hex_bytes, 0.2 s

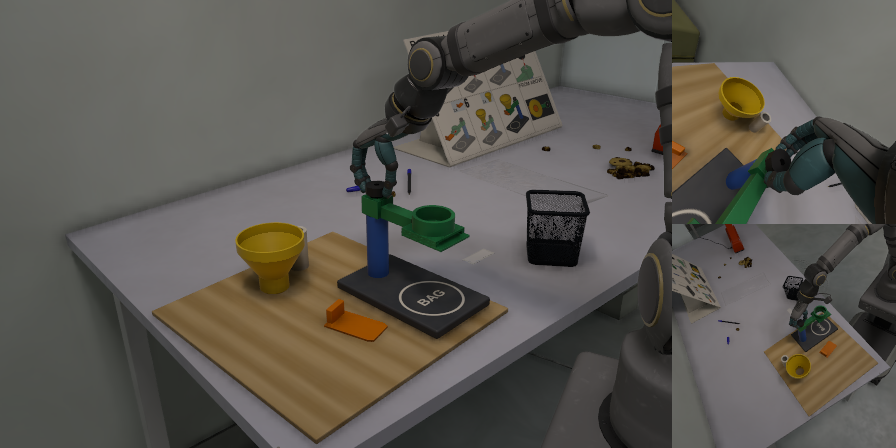R 42 361 889, 2 100 -2, -71 3 71, 26, tips 12 19 104, 18 58 105, 4 58 105. Base. Camera 532, -2 43 90, 100 5 0

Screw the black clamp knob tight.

806804804801820C96DC480C805804800800800800800800800800800
